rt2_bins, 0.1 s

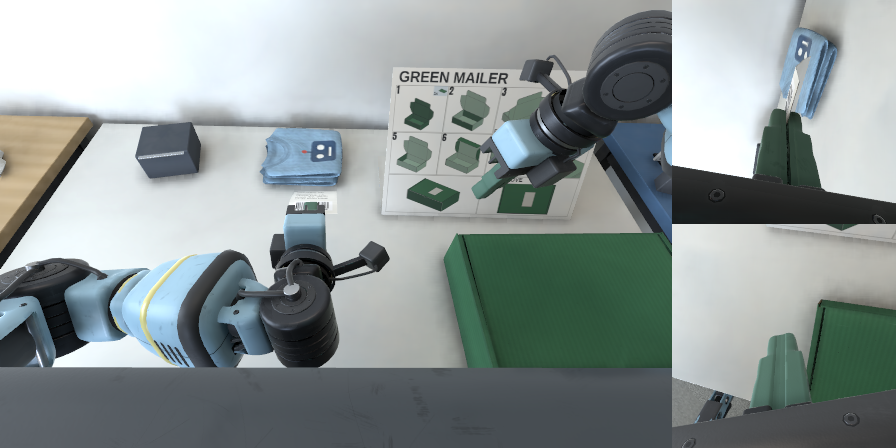R 462 -210 1024, 16 25 -95, 35 -92 -18, 0. L 454 39 981, 94 2 -35, -35 -1 -94, 0. Base. Head 0 54. Camera 146 1 1377, 58 0 -81, 0 -100 0

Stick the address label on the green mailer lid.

0 128 128 128 128 128 128 255 128 128 128 128 128 128 255 127 123 128 128 128
